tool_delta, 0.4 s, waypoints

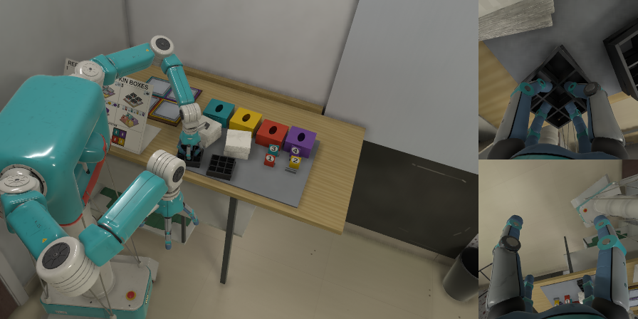R -108 887 638, 0 100 0, -10 0 99, 126, tips 0 -73 124, 73 0 123, 0 73 123, -72 0 123. L -100 1164 1198, 0 100 0, 100 0 -4, 31, tips 0 21 123, 21 0 123, 0 -23 123, -24 0 123. Base. Camera 2023, 7 70 71, 100 -9 0

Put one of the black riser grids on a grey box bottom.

R501500500499500500499t500501500i500500500m500499500r500500500 L501500472500500501485t500495498i495500498m500507498r506500498 B500500499
